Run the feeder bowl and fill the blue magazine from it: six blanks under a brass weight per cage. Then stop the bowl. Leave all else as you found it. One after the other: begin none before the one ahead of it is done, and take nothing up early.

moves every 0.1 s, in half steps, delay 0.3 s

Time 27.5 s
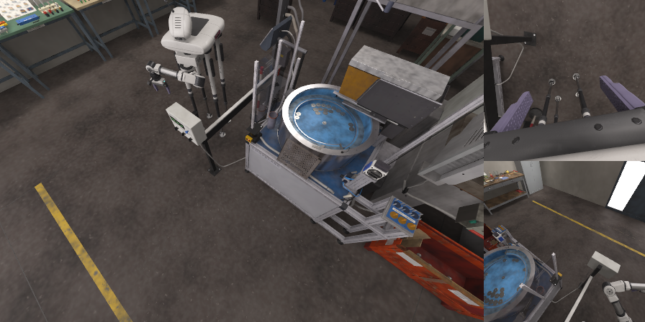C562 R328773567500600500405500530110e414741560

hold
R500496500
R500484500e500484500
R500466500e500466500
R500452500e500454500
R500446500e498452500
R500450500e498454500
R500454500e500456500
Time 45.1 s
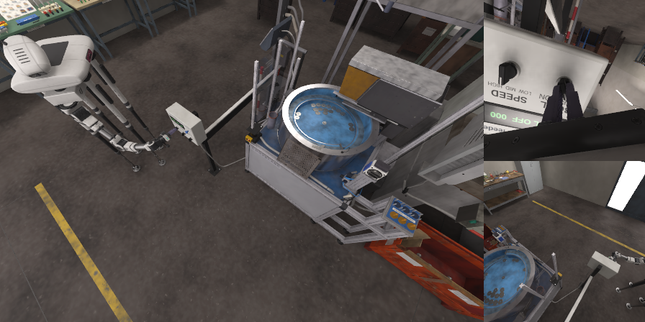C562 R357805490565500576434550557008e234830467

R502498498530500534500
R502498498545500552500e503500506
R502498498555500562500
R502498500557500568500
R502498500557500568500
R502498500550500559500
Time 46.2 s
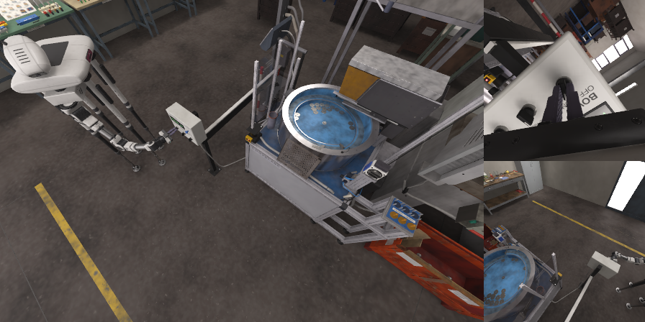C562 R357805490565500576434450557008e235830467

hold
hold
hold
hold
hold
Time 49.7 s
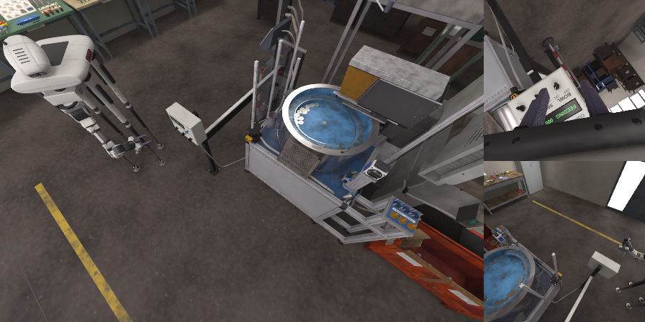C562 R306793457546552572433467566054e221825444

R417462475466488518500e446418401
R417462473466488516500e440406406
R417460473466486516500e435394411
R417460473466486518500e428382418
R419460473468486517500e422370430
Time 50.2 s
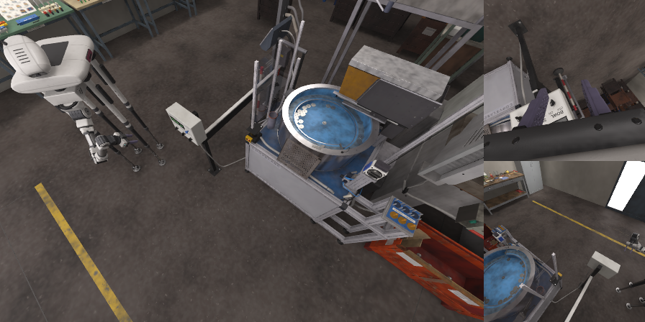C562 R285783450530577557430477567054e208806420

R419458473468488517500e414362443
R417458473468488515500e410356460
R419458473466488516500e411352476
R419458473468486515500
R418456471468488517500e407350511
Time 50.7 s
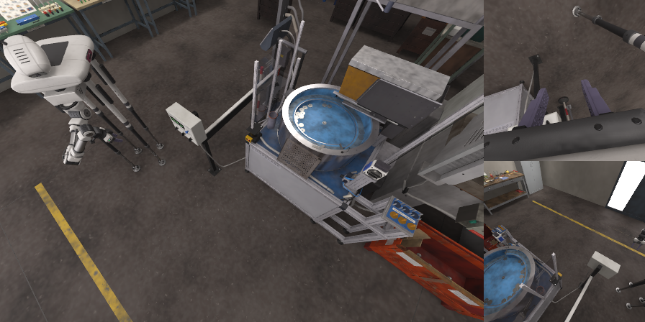C562 R266774444514592536425486565054e192780405

R420456470468488517500e395334529
R418454471466488516500e399338551
R419454473468486515500e409364565
R420454470468488515500e416384572
R421452472468488515500e433424561
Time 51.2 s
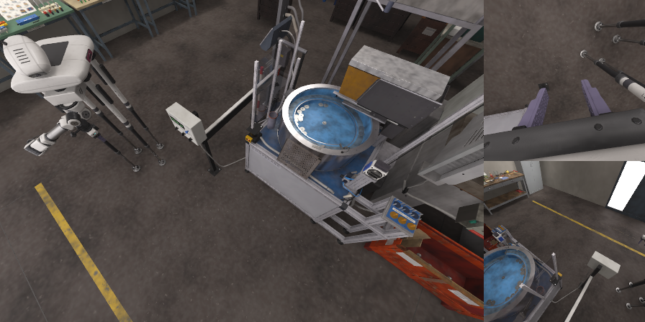C562 R242761436497600505419495558054e164734408

R421452472468488515500e436440565
R420452470466488516500e437454565
R420450470466488516500e433456574
R421450472468488515500e434462580
R431458477474492514500e440468579
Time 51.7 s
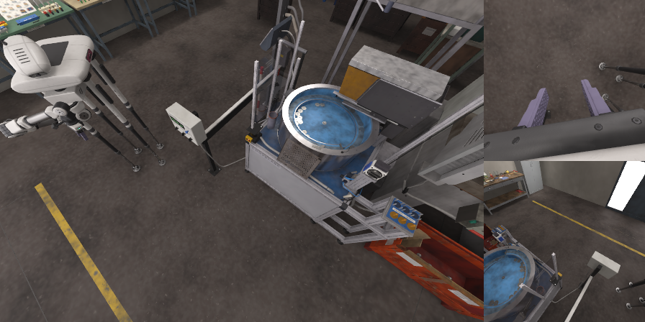C562 R224750429486596478414499551054e148716422

R447466482482494511500e455486558
R468480489489496506500
R487492494
hold
hold
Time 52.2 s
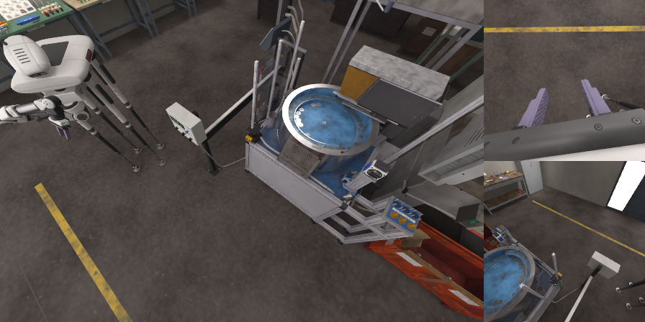C562 R206739424478586455410500543054e132708440

hold
hold
hold
R500502500
hold
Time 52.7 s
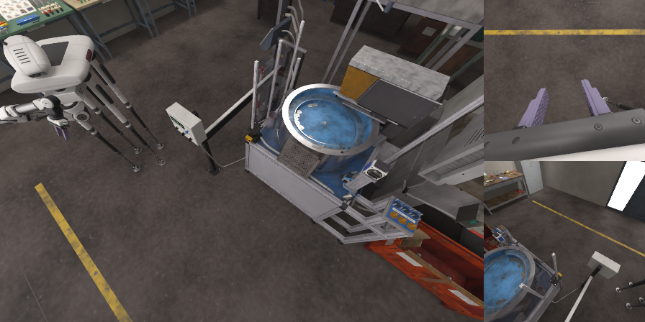C562 R206739423478586454410500543054e131709441

hold
hold
hold
hold
hold
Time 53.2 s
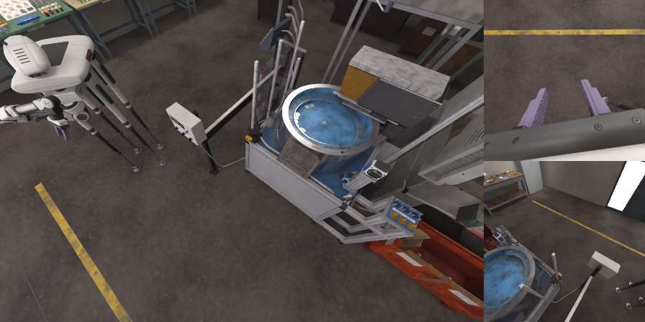C562 R206739423478586454410500543054e131709441

hold
hold
hold
hold
hold
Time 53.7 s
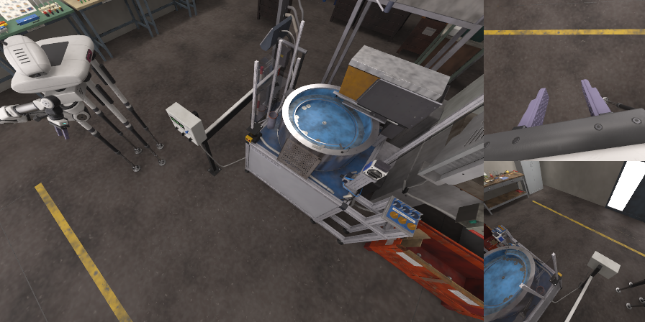C562 R206739423478586454410500543054e131709441

hold
hold
hold
hold
hold
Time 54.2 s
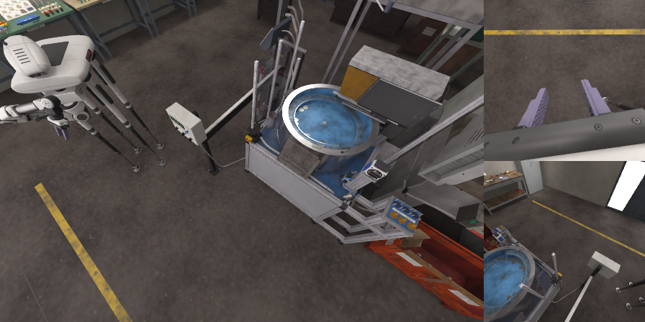C562 R206739423478586454410500543054e131709441

hold
hold
hold
hold
hold
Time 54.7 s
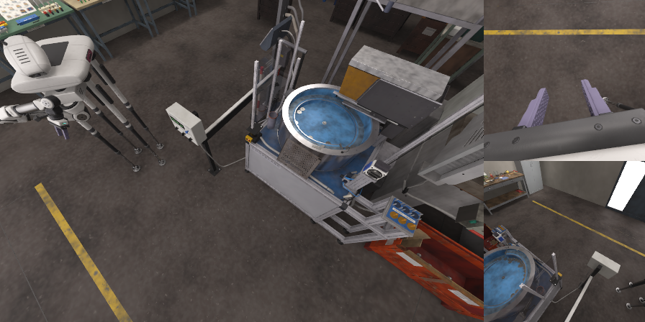C562 R206739423478586454410500543054e131709441

hold
hold
hold
hold
hold
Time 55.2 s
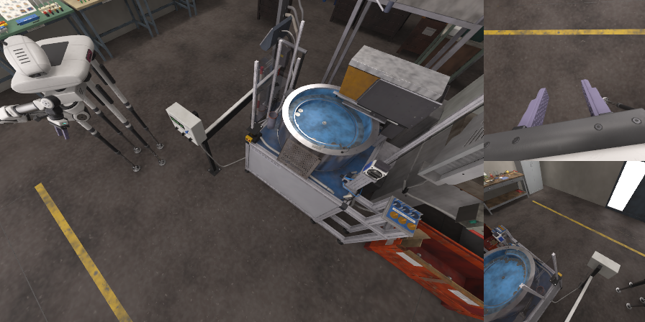C562 R206739423478586454410500543054e131709441

hold
hold
hold
hold
B502500501
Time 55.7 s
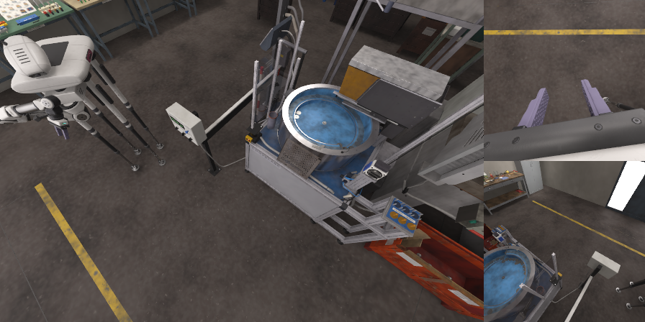C562 R206739423478586454410500543054e131709441

B506501502
B511501503
B515502504
B519502506
B523503508
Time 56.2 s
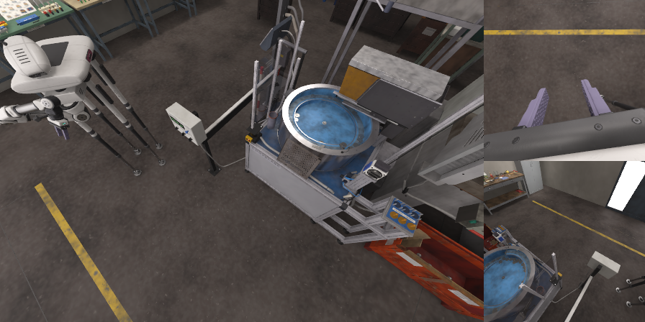C562 R207739421478586453409500543054e132709439

B527504509
B531504510
B535505511
B538505512
B542506513
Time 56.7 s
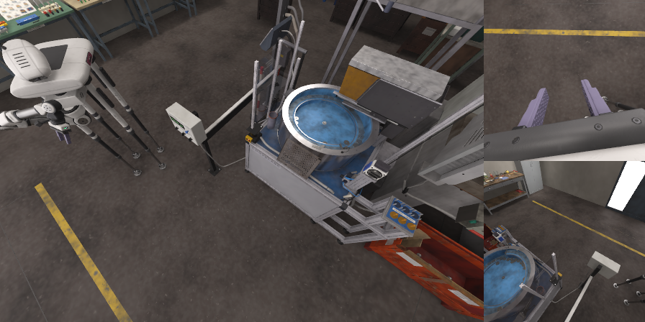C562 R215739411480586453408500540054e140709426

B545506514
B549507516
B552507517
B556508518
B558508518
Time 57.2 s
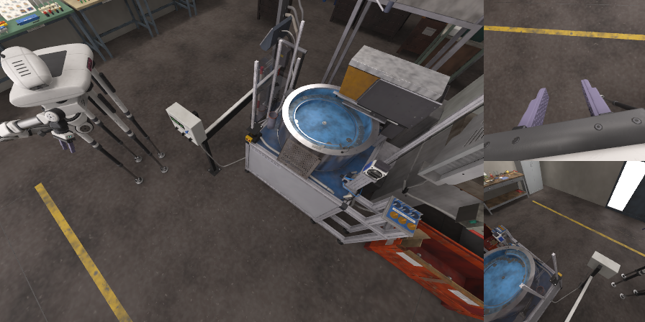C562 R231739392482586452406500535054e155709404

B561509519
B563509520
B566510521
B568510522
B570510523
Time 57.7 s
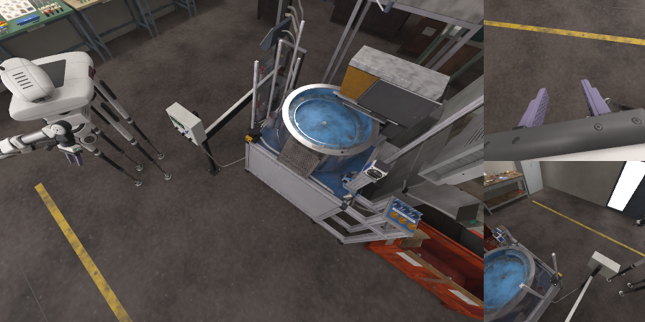C562 R251739371485586451405500530054e172709381

B572511523
B574511523
B575511524
B576511525
R500500500 B577511525
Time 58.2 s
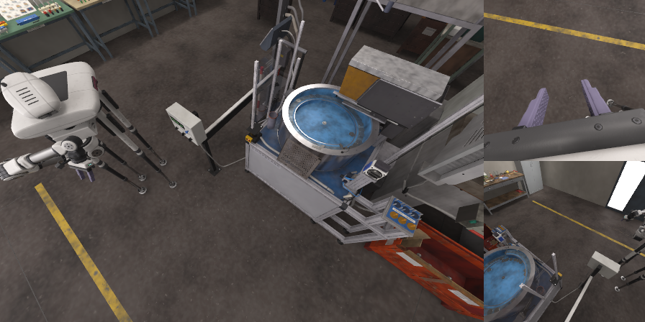C562 R280739344489586450402500522054e200709348

B578512524
B578512525
B579512525
B579511525
B579511525
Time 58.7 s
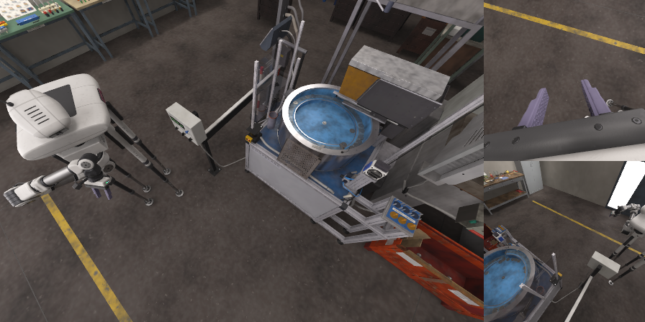C562 R319739315494586449401500512054e242709308

B578512525
B577512525
B576512524
B575511524
B574511524
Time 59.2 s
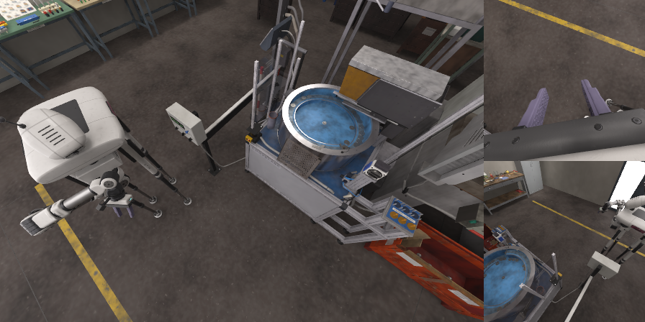C562 R356739291499586449400500503054e281709278

B573510523
B571510522
B569510522
B567510522
B565509521
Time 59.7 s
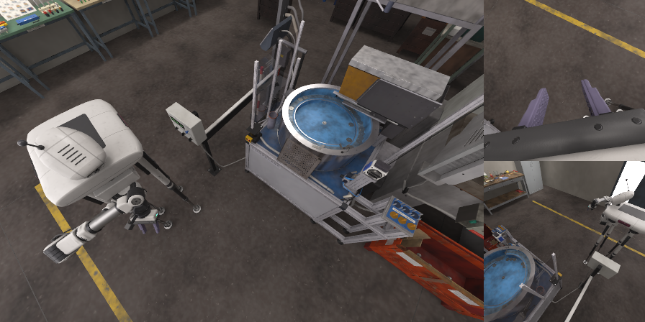C562 R393739272503586449400500495054e319709252

B562509520
B559509519
B556508518
B554507517
B551507516
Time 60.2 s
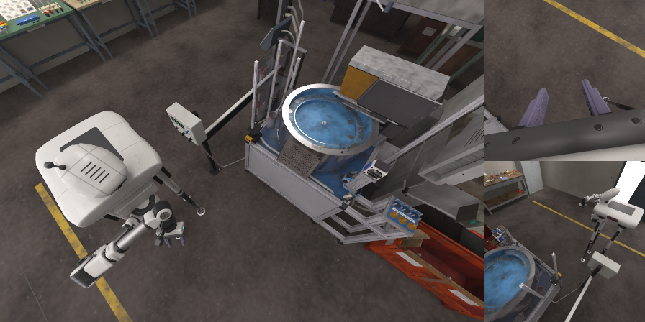C562 R424739259506586449401500488054e348709236

B547507515
B543506514
B540505513
B536505511
B532505510
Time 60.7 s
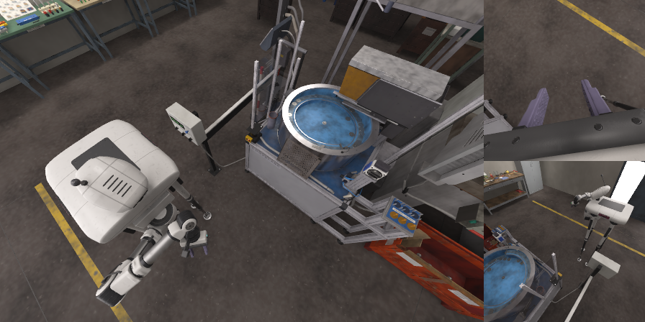C562 R452739250509586450402500482054e378709222

B528504509
B525503508
B521502506
B516502505
B512502504
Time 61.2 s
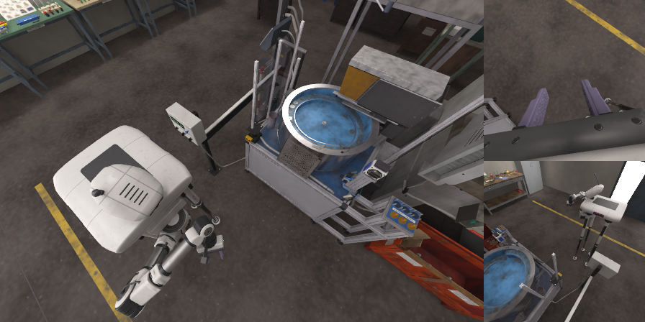C562 R469739245511586450402500478054e398709214

B508501503
hold
B502499502
B505498504
B509496508
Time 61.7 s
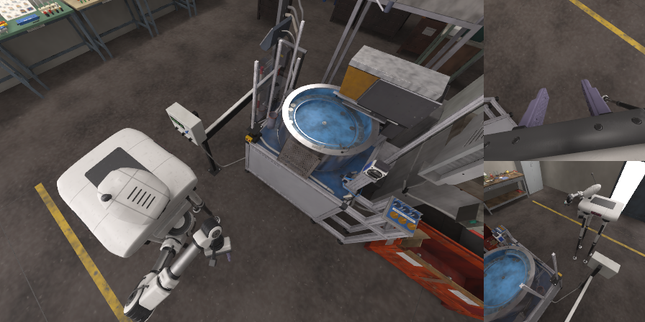C562 R477739243512586450403500477054e407709210

B514493512
B519491516
B523489520
B527487523
B531485527
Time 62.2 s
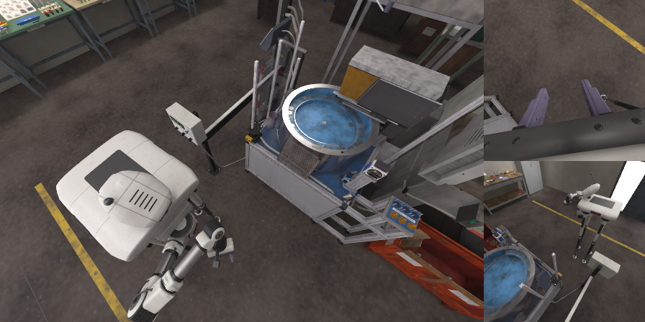C562 R481739242513586450403500474054e411709208

B535484530
B538483533
B542481536
B546479540
B550477543
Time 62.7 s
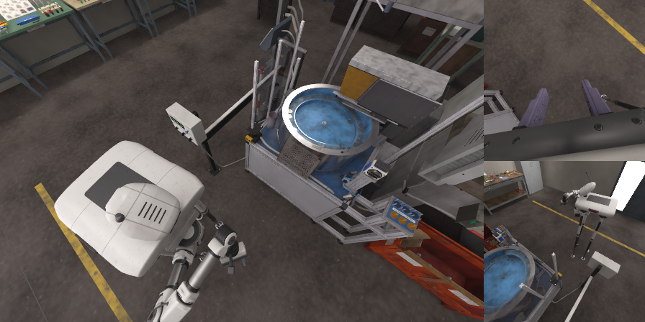C562 R496739237518586452406500465054e429709198

B553476545
B555475548
B558475550
B561474553
B564472554
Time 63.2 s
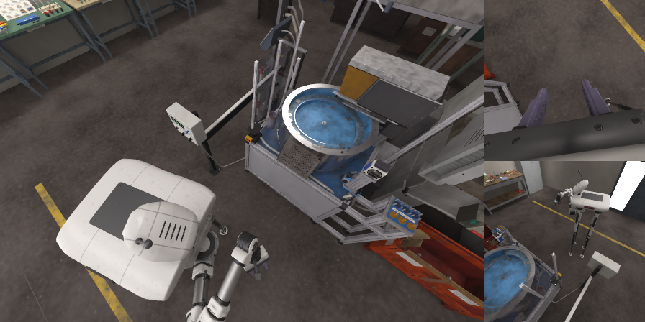C562 R525739233526586456413500450054e468709182

B565471556
B567471558
B569470559
B570470560
B571469561
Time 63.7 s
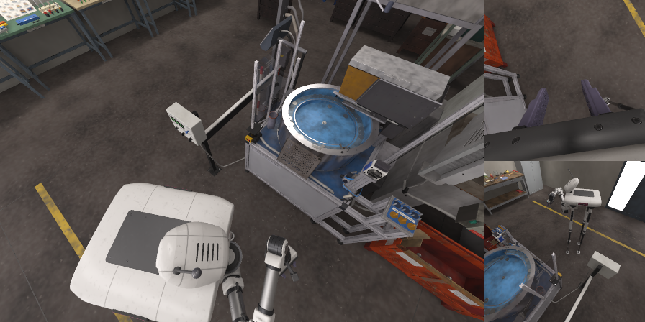C562 R555739234533586461424500435054e503709174

B572469562
B572469562
B572469562
B572469562
B572469562
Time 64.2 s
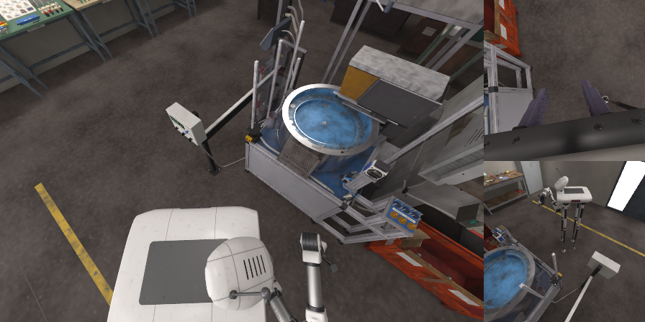C562 R596739244542586470442500419054e564709174

B572469561
B571469560
B569470559
B567471558
B565472557
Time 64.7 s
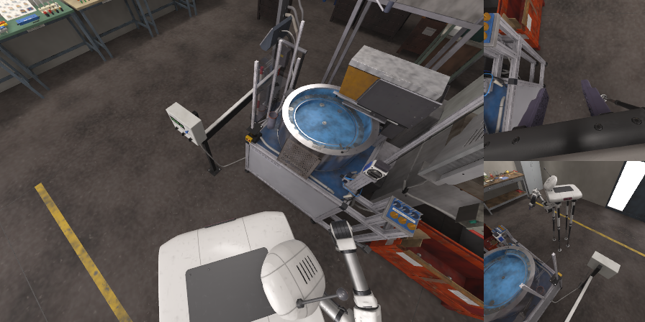C562 R627739260547586479459500409054e605709183

B564472555
B562473553
B559474551
B556475548
B553476546
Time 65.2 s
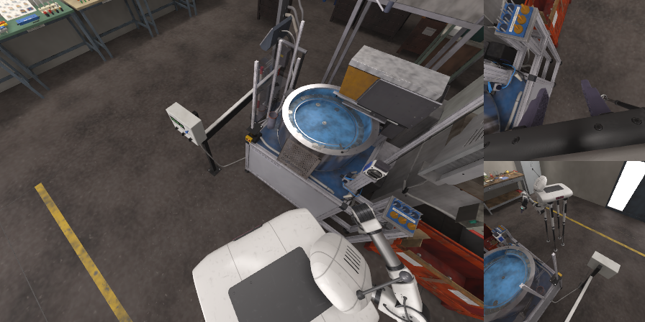C562 R654739282550586489479500402054e649709202

B550477543
B546479540
B543480537
B539482535
B536483531
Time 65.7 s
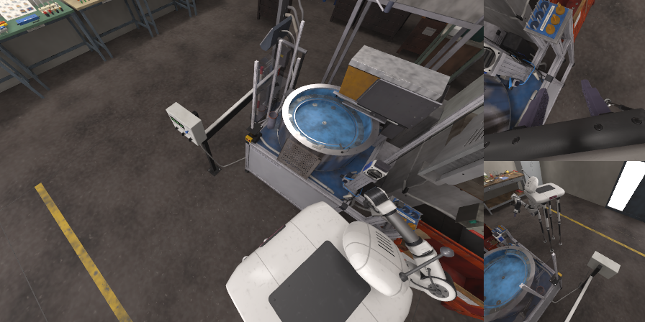C562 R675739305551586498497500400054e688709230

B532485527
B528487524
B523489521
B519491517
B514493513
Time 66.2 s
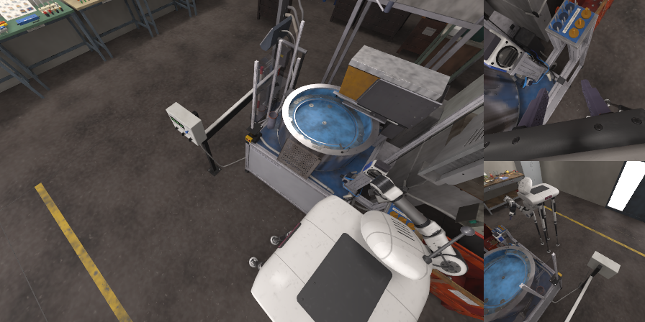C562 R684739320551586504507500400054e703709244

B510495509
B506497505
hold
hold
hold
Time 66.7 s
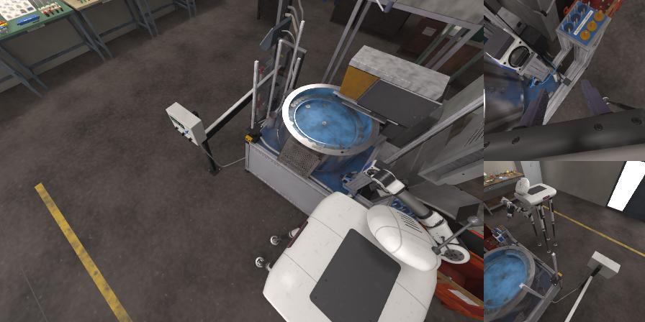C562 R688739328551586506512500401054e712709254

hold
hold
hold
hold
hold
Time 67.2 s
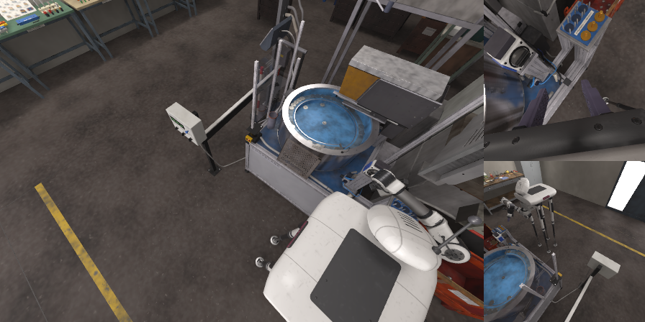C562 R688739328551586506512500401054e712709255

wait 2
R499500518
R498500541500500502500
R497500569499500504500
R496502590499502508500
R494502604500502512500
R493502610500502514500
R494502612501502516500e497498598
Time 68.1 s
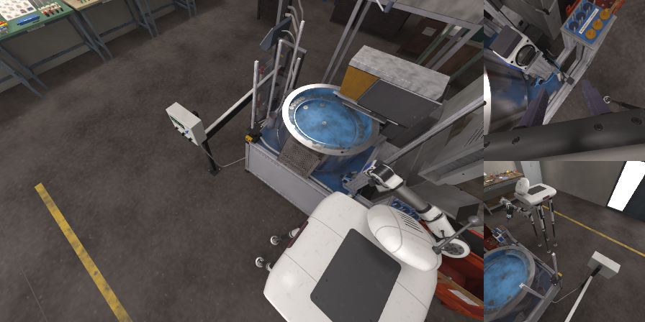C562 R687739338549587505512500401054e711704266

R494500612503502516500e509524608
R494502612503502518500e510538614
R492502615501502518500e499530606
R492502615501500518500
R492502613501502516500
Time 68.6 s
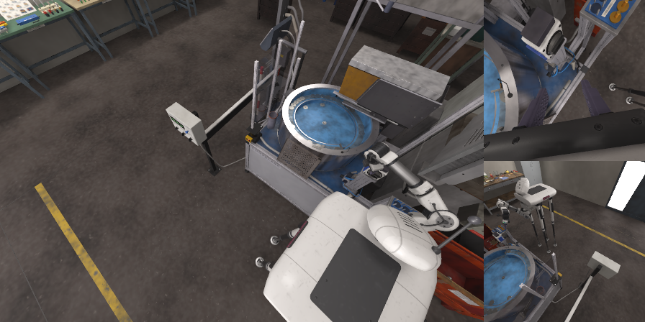C562 R686739366537593504509501400054e712705292

R494504612501502516500
R494508612501502518500
R492514613501502518500
R491522611503502516500
R493534606503502516500
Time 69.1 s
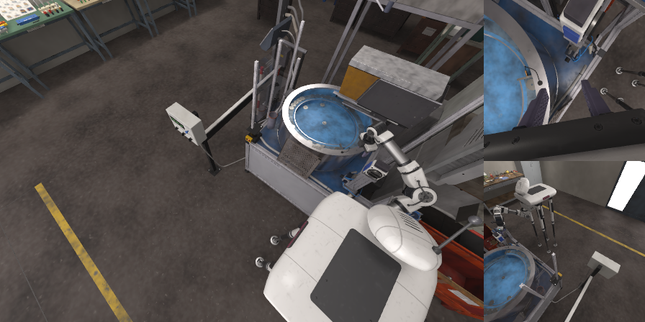C562 R684740396522598503506501400054e705710317

R494548600501502518500
R494568588501502516500
R493584572502502514500e474544553
R498596549502500510500
R500596526
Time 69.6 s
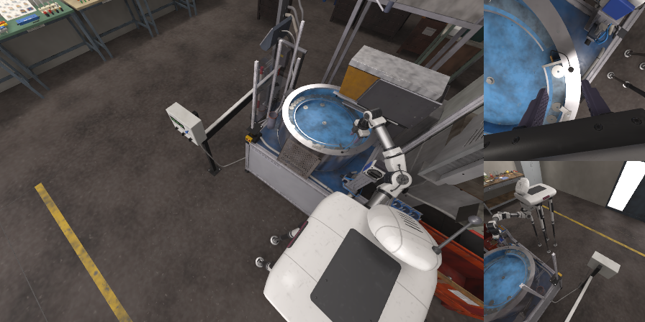C562 R683747420508600502504502400054e696717335

R500580510
R499556504
R500528500
hold
hold
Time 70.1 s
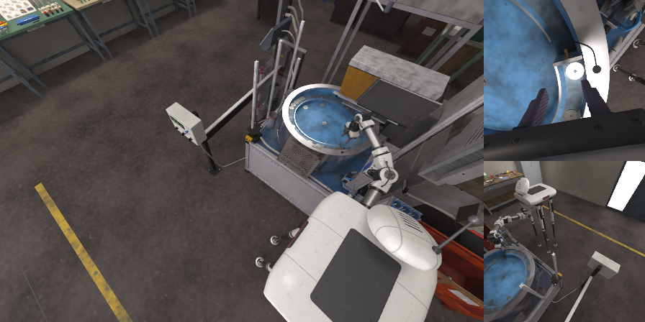C562 R682769432501600502504502400054e694729342

hold
R498510500
R498520498
R498536498
R496548499
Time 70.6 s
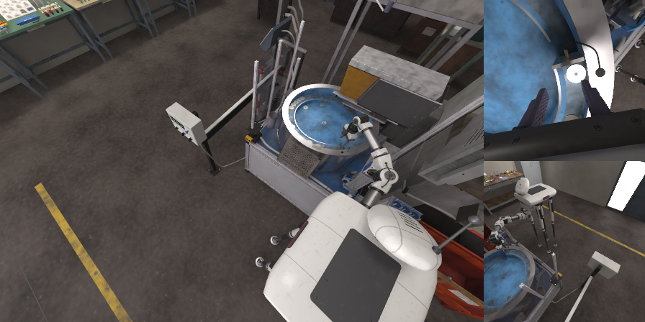C562 R682773432501600502503502400054e696730342

R493558497
R495558497
R498550498
R498538500
R500524500
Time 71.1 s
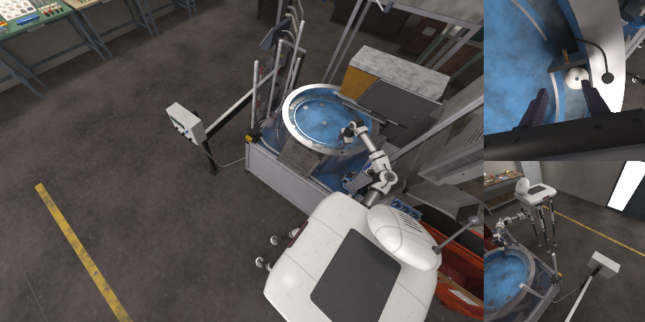C562 R681786431501600502503502400054e699736341

R500514502
R500506514
R502506526
R501504530
R502504524
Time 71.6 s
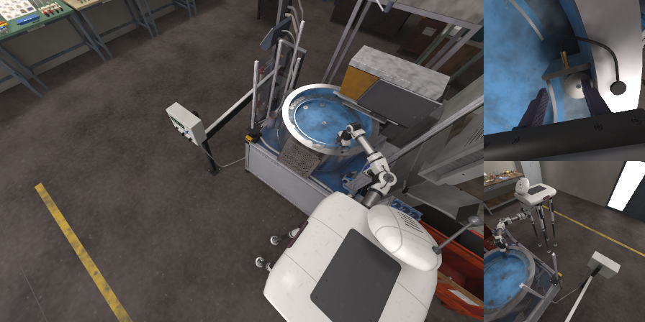C562 R680791431501600502503502400055e699739341

R502498514
R502492502
R501492480
R502496463
R501502469
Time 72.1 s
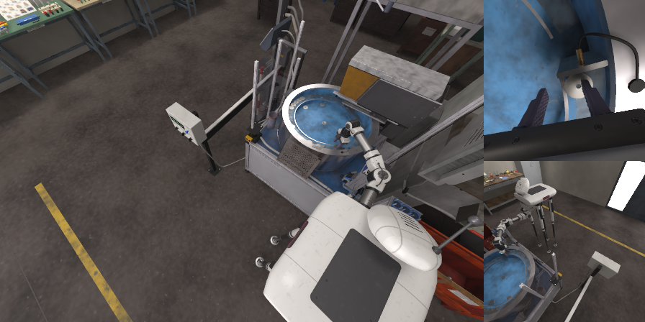C562 R681791436500600502503502400054e694740346

R500508490
R498512500
R500512502
R500506500
hold
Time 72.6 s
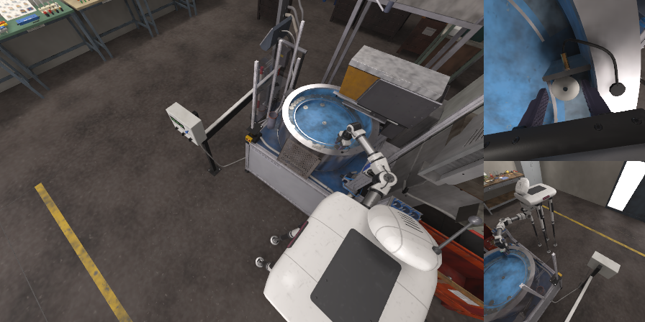C562 R681791431501600503503503400054e700739341

R500502500500500502460
R500502500500500502460
R500502500500500500460
hold
hold
R500502500500500500460
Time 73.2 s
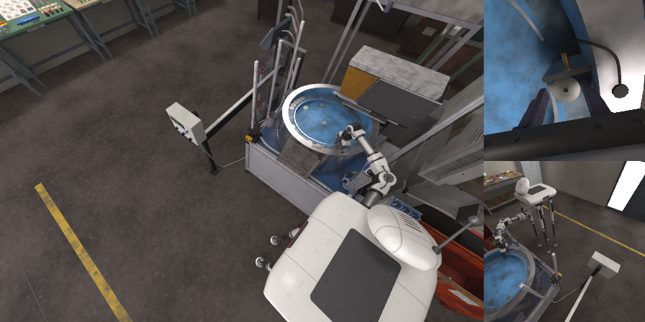C562 R681792431500600503503503400054e700739341

R500502500500500500490
R500502500500500500490
R500502500500500500490
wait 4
R500482500
R500458500
R502426500
R505406493
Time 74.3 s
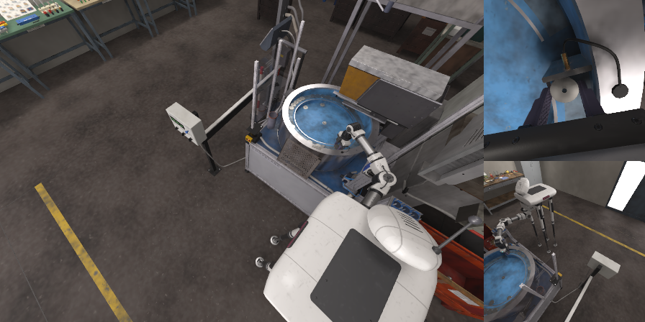C562 R681792431500600502503502400044e699739341

R513398482
R525400468500502500500
R538412449500506500500
R550426435498508500500
R559446424498512502500
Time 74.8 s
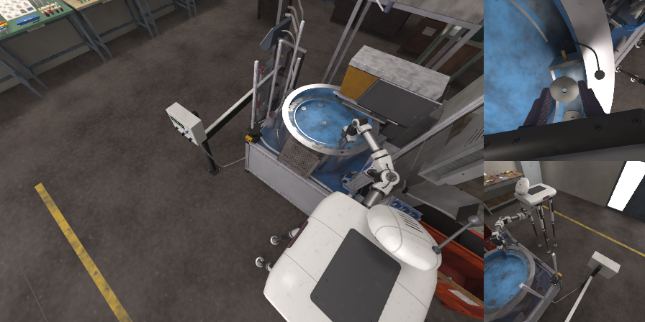C562 R682774429501600503504503400044e698730340

R564460419498516502500
R567474414498518500500
R569484412498520500500
R569492410498520500500
R569496410498520500500
